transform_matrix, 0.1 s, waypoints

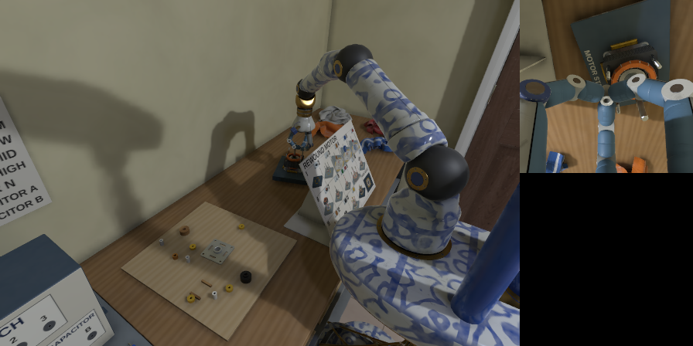R 537 -348 137, 0 0 -100, 90 -43 -1, 7, tips 0 -11 132, 10 5 132, -10 6 132. Base. Camera 65 610 681, 49 -69 -53, -82 -58 0
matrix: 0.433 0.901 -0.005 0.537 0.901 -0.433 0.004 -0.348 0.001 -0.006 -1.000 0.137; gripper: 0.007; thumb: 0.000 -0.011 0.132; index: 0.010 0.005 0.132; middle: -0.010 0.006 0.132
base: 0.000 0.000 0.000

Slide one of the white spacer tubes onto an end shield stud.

matrix: 0.435 0.900 0.000 0.537 0.900 -0.435 -0.003 -0.349 -0.002 0.001 -1.000 0.127; gripper: 0.000; thumb: 0.000 -0.007 0.129; index: 0.004 0.002 0.127; middle: -0.004 0.002 0.127
